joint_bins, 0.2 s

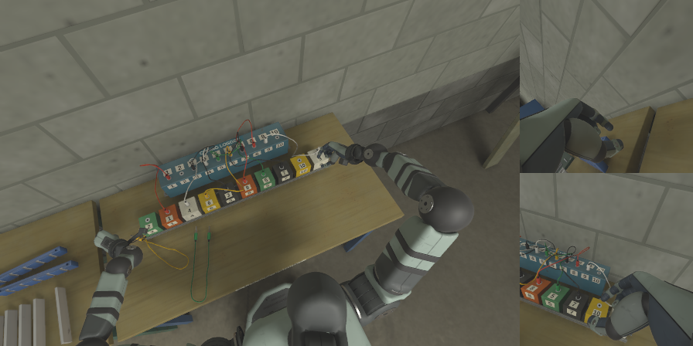R joints 164 26 -26 110 -30 -18 0, 506 -304 1069, 7 57 -82, 99 -13 -1, 16, tips 12 19 104, 13 59 105, 5 36 62, -8 34 56. L joints 117 68 48 98 35 56 -30, 589 501 958, 47 28 -83, -55 -64 -53, 8, tips 12 -24 105, 13 -54 105, 5 -37 62, -8 -34 56. Torso joints 701. Base. Camera 120 28 1915, 45 -12 -89, -37 -93 -6

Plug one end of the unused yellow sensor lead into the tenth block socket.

128 128 128 128 128 128 128 49 128 128 128 128 128 128 128 128 128 128 128 128 108 117 146 116 153 133 177 26 128 128 128 128 128 128 128 128 128 128 128 128 128 128 128 128
